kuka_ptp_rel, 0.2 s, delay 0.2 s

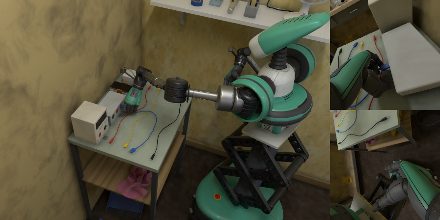R joints 12 20 -8 137 -99 112 -103, 257 -43 924, -72 64 -24, 55 32 -77, 96, tips 15 -12 123, 21 106 124, 4 106 125, -13 107 122, -28 104 102. L joints 103 40 -117 65 -108 93 -26, 597 420 819, 22 14 -97, 52 -85 -1, 4, tips 17 -33 106, 18 -61 107, 6 -43 73, -10 -40 66, -21 -39 60. Torso joints 202. Base. Camera -315 1150 1901, 48 -55 -68, -71 -70 6

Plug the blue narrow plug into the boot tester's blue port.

R: PTP_REL {A1 -0.04, A2 0.02, A3 0.08, A4 -0.02, A5 0.06, A6 0.01, A7 -0.07}
L: PTP_REL {A1 0.69, A2 1.93, A3 -0.57, A4 2.88, A5 -1.63, A6 -1.48, A7 -0.29}
L: GRIP(10.9)
